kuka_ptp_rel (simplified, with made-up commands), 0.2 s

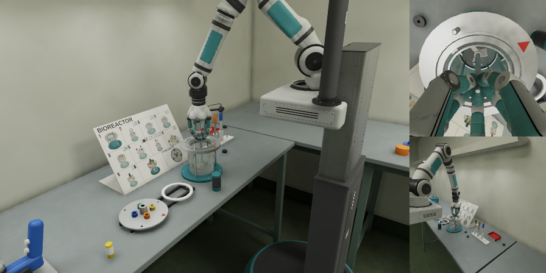R joints -28 34 120 1 26 -57, 450 213 178, -1 0 -100, 10 100 0, 6, tips 0 -11 147, 11 -4 147, 7 9 146, -7 9 147, -11 -4 147. Torso joints 859. Base. Camera -311 1147 673, 57 -73 -38, -79 -61 -4

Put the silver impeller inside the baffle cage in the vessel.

PTP_REL {A1 -0.19, A2 0.40, A3 -0.33, A4 0.00, A5 -0.07, A6 0.18}
GRIP(0.0)
SET_thumb({thumb_x 0.0, thumb_y -12.0, thumb_z 7.0})
SET_index({index_x 8.0, index_y -2.2, index_z 5.0})
SET_middle({middle_x 9.0, middle_y 13.0, middle_z 11.0})
SET_ring({ring_x -7.4, ring_y 10.7, ring_z 8.0})
SET_little({little_x -9.7, little_y -4.0, little_z 6.8})
